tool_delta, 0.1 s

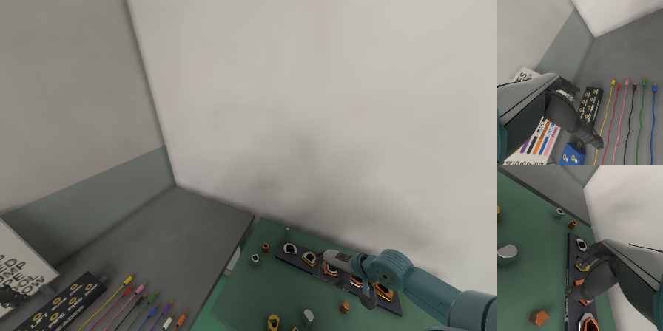R 273 604 301, 2 100 2, -55 -1 83, 50, tips 15 14 124, 24 80 125, 7 80 125. L -471 433 113, 0 100 0, 42 0 -91, 96, tips 15 12 123, 21 -106 124, 4 -106 125. Base. Head -25 30. Camera 690, 0 50 87, 100 0 0

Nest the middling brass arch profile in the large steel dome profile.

R522496500499502459501t500499500i500499500m500499500 L500500500 B500500500 E501501
